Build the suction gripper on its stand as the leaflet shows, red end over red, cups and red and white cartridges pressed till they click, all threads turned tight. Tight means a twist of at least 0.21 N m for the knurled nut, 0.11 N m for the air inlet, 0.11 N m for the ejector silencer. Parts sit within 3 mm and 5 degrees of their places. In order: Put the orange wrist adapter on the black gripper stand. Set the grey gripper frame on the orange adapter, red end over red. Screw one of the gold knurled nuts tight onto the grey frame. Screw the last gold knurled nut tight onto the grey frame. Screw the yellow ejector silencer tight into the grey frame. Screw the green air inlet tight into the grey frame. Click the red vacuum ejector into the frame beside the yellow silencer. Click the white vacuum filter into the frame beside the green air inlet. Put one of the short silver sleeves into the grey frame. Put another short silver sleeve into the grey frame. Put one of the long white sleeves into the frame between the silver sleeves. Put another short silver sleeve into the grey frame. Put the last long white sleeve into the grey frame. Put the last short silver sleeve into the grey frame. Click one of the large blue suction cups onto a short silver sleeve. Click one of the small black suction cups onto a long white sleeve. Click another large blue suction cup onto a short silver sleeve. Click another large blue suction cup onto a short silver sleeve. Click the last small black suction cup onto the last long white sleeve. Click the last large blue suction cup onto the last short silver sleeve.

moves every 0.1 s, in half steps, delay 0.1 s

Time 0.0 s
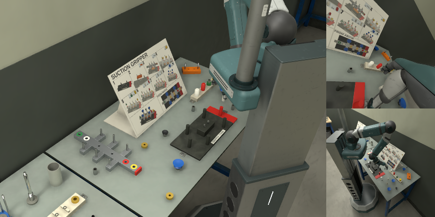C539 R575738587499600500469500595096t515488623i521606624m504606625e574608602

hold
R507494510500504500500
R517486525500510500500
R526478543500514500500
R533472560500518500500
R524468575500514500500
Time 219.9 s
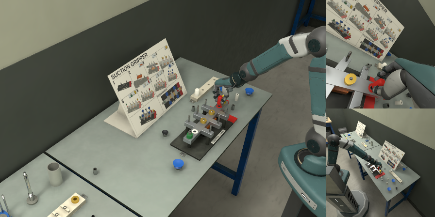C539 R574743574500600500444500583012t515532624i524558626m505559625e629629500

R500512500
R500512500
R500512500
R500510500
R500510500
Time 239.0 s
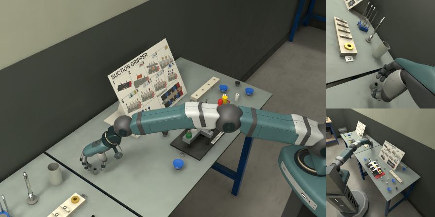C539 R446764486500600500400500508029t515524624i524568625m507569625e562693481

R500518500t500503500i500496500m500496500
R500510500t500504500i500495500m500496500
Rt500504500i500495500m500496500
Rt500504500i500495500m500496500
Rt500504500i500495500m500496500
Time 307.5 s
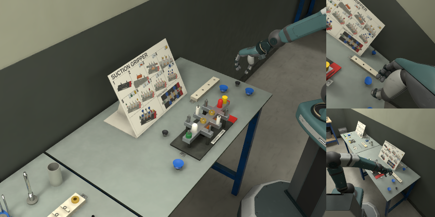C539 R604727614497600502427496569029t515525625i524569626m506569625e682623548

R447502521502496503500
R433514526502494503500
R420522532504492502500
R412526534505492504500
R410530534503494505500
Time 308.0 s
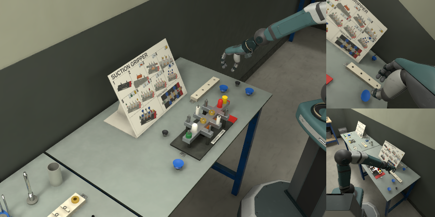C539 R587729621495600504424494564029t515525625i524569626m506569625e670625557

R410528534503494505500
R410528534503494505500
R410528534503494505500
R408528535504494507500
R410528534506494506500
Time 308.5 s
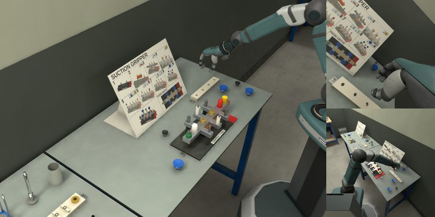C539 R562737631492599506420490560029t515525625i524569626m506569625e651634571

R412528534503494505500
R418528533503496505500
R431526527503498505500
R446524519503498505500
R465522512
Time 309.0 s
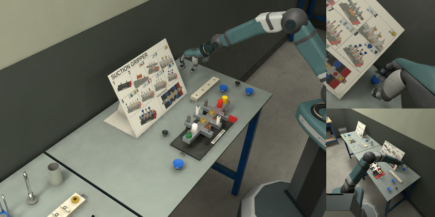C539 R540745640488599508419486556029t515525625i524569626m506569625e635648580

R483518507
R492510503
hold
hold
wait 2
R494500492500498500500
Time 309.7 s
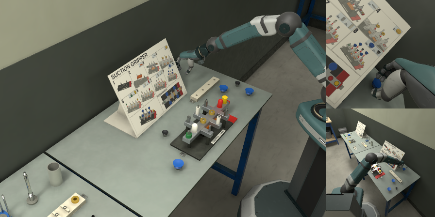C539 R537748641487599508418485556029t515525625i524569626m506569625e631653582

R489500483500496500500
R487500477500496500500
R487498477500496500500
R486498478500496500500
R486500478500496500500
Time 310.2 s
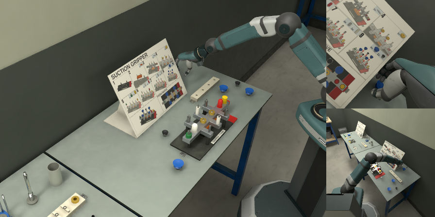C539 R534748637487599508417484553029t515525625i524569626m506569625e630653581

R484500477500496500500
R484500477500496500500
R487500480500496500500
R491500482500496500500
R492500484500496500500
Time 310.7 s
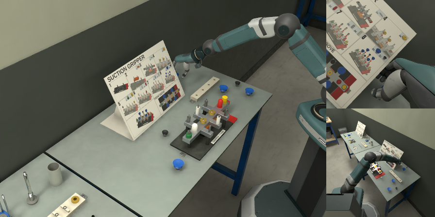C539 R530748631486599508415484550029t515525625i524569626m506569625e628653579

R492500488
Ri500501499
R499500498
hold
hold
R510498515498506501500i499500500
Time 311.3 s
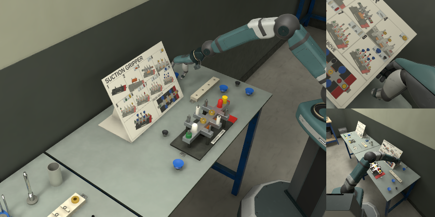C539 R529748629486599507414484549030t515525625i524569625m506569625e627653578

R519498533496512505500
R525498548494518506500i500500501
R526498560491522508500
R518500570489526509500
R508502577488526511500i500499500
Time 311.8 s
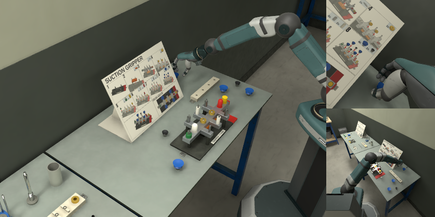C539 R533748638482598504422483560030t515525625i524570625m506569625e630653581

R491508580487528513500
R472512581487526516500
R455518573488522515500
R448526563489518512500
R448528544492512510500
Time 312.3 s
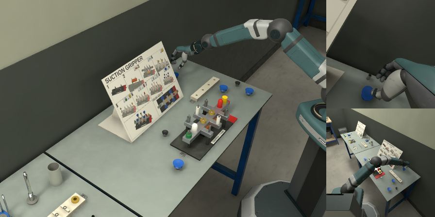C539 R528750659471596498441484579029t515525625i524569626m506569625e626666591

R453528527
R466522513501500504500
R477516506
R487506502
hold
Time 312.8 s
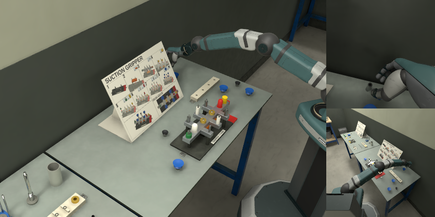C539 R517756666466594495446484582029t515525625i524569626m506569625e619684596

R500500500500500500500
hold
hold
R492506498
R484512498
R482520498500498500500
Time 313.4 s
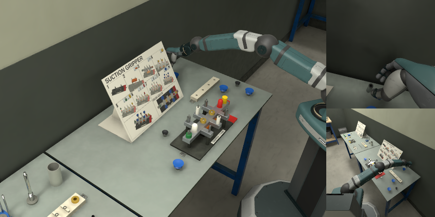C539 R516757666466594495445484582029t515525625i524569626m506569625e619686596

R484522498
R490526499
R494528499
R499526498
R500520500
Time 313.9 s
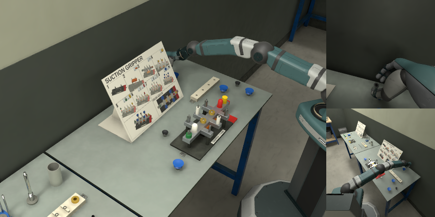C539 R512764665466594495445485582029t515525625i524569626m506569625e617694596

R500518500
R500514500
hold
hold
hold
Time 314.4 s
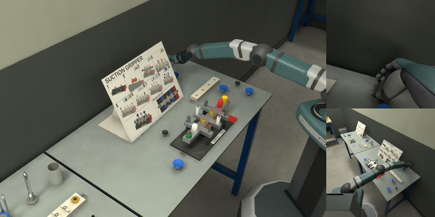C539 R512768665466594495445484582029t515525625i524569626m506569625e616697596

Rt500506500i500495500m500495500
hold
Ri500494500m500495500
Rt500505500i500494500m500495500
Rt500505500i500494500m500495500
Rt500505500i500494500m500495500
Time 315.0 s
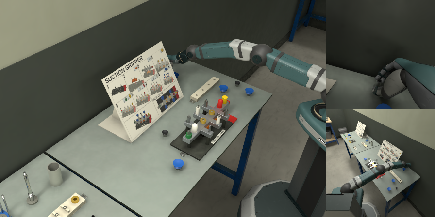C539 R512768665466594495445484582017t515531625i524562626m506564625e616697596

Rt500505500i500494500m500495500
Rt500501500i500499500m500495500
Rt500504499i499497499m500498499
Rt501511497i499495498m500497498
Rt501516494i499493497m499495496
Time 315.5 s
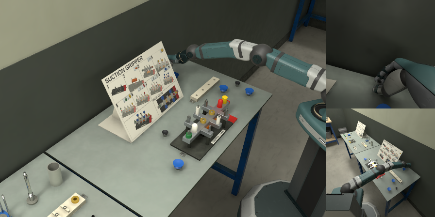C539 R512768665466594495445484582010t515533625i524558626m507558626e616697596

Rt501512496i499494498m500496498
Rt501512496i499493498m500494498
Rm500494498
Rt502511497
hold
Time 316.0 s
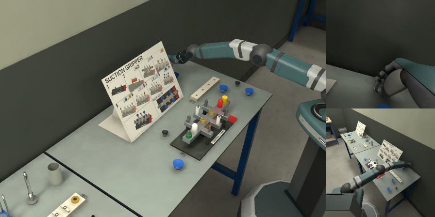C539 R512768665466594495445484582006t515536624i525557626m507558625e616697596

hold
hold
R503484501
R507466500
R516452499
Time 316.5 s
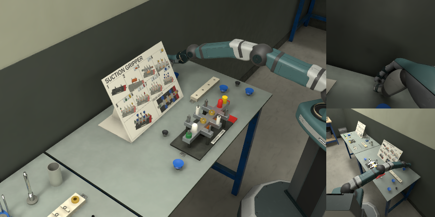C539 R512767665466594495445484582006t515536624i525556626m506558625e616696596

R528446498500502500500
R533446499
R536450500499504498500t503512496i498493497
R533460499
R526472499500502500500
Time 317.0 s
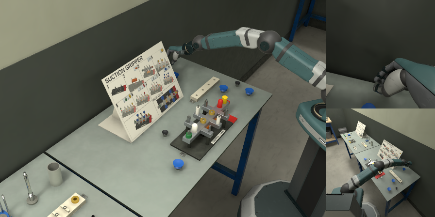C539 R520753665466594496446484583006t515536624i525556626m506558625e621678595

R512486499t503513496
R503496501
R500500500499500498500i498492498
hold
hold
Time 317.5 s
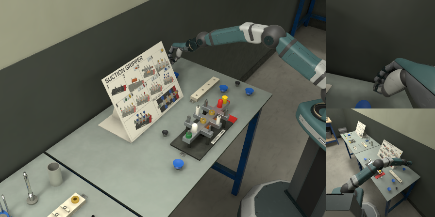C539 R523749665466594496447484583006t515536624i525557626m506558625e623673594

R503486486500498500500
R509474470500496500500
R514466450502494499500
R518468433501492497500
R522466421501492497500t503514495i497491496m500494497
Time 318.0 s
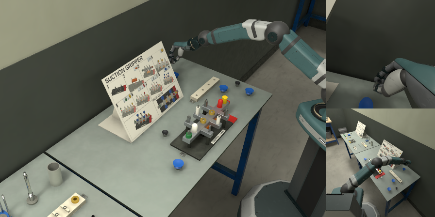C539 R525745659466594496445484582006t515536624i525556626m506558625e626666591

R524466410498490497500t503515495m500493497
R523468405499488496500t504516494i497490496
R523470405499488496500i498491496m499493497
R524474402499488496500
R524476400501486497500
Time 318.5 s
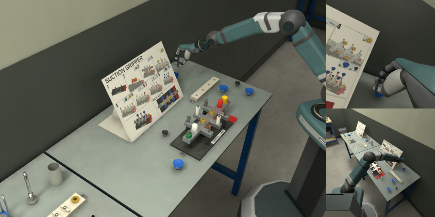C539 R531736635469595493437485576006t516536624i524556626m507558625e633648578

R524478400501486497500
R524480400499486496500
R523484398499484496500
R523486398499484496500
R523488398499484496500
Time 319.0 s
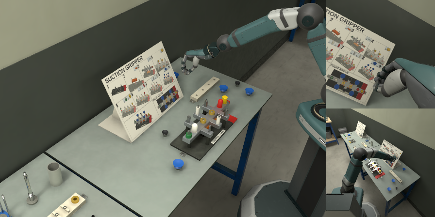C539 R539730609472595490427486567006t516536624i525557625m506558625e643637566

R523490398499482496500
R525492397501482497500
R525494397501480497500
R524496395501480497500
R524498395499480496500
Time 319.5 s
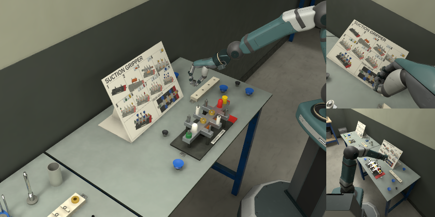C539 R546727582476596487416487553006t516536624i525557625m506558625e653630556

R524502395499478496500
R524504395501478497500t502515495i497490497
R524508395501476497500
R524512395501476497500
R522514399501478497500
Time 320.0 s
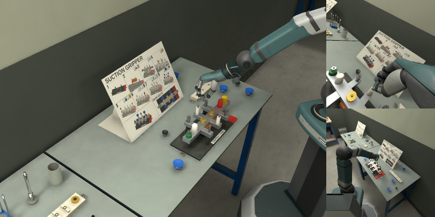C539 R553728555482597484407489535006t516536624i524557626m506558625e660627549

R522516403501478497500
R519518417501482497500
R514518435499486498500
R507520457500490500500
R505520475
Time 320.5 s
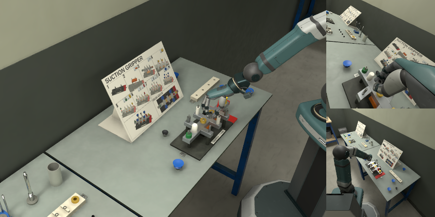C539 R559733533487597482402490518006t515536624i524557626m506558625e661627545

R502512489
hold
R501500497500500500500
hold
hold
hold
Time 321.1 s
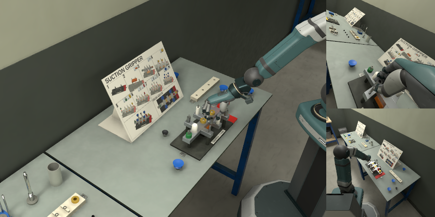C539 R560736530487597482402490515006t515536624i524557626m506558625e659627544

R498502501
R497506499
R499510498
R500512500
R500512500
R500512500
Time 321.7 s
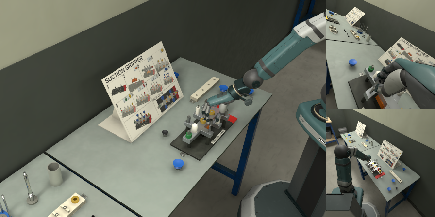C539 R559738530487597482402490515006t515536624i524557626m506558625e657628544

R500510500
R500510500
R500512500
R500512500
R500512500
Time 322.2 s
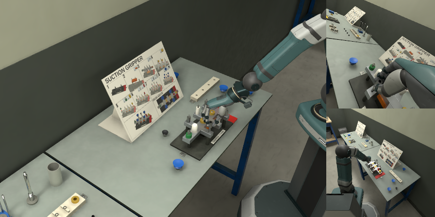C539 R559741530487597481402490515006t515536624i524557626m506558625e655629543

R500510500
R500510500
R500512500
R500512500
R500512500
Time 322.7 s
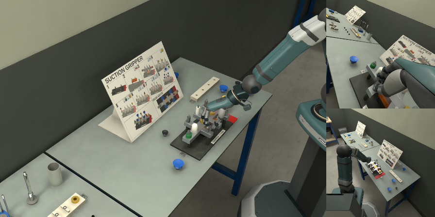C539 R559744530487597481402490515006t515536624i524556626m506558625e653629543

R500512500
R500510500
R500510500
R500512500
R500510500t501516495i498489496m500494498
